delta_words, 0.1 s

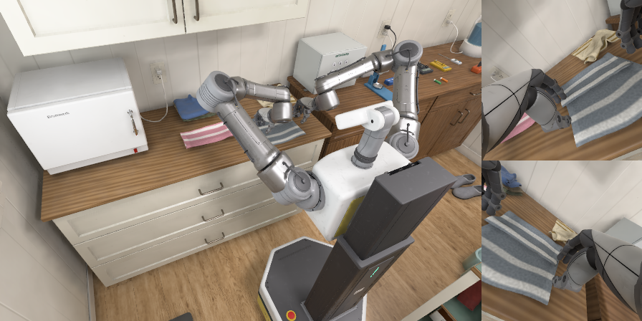R 314 840 1148, -8 98 17, -41 -18 89, 37, tips 14 24 134, 25 77 135, 6 78 135, -11 78 132. L 138 841 1065, -8 98 16, 41 18 -89, 38, tips 14 -24 134, 25 -78 135, 7 -78 135, -11 -78 132. Base. Camera 1375, 2 71 71, 100 -3 0

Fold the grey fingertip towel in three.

R right 8 down 12 near 15 tipnear 3 tipright 2 open 1t500500500i500500501m500500500 L right 12 down 12 near 17 tipnear 3 tipright 2t500500500i501501501m500500500r500500500 B500500500
